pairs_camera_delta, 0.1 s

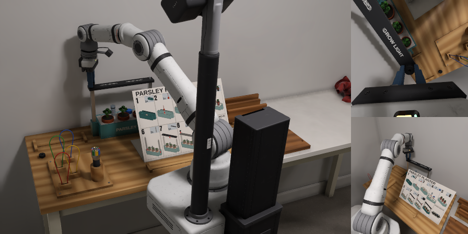R -366 -147 1834, -3 89 46, -5 46 -89, 24. Base. Camera 984, 3 -89 -46

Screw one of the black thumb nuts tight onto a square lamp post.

position x=+1 y=-1 z=+0 rotation rx=+0.2 ry=+5.7 rz=+3.2 grip=+11 | base forward=+0 left=+0 turn_left=+0.0
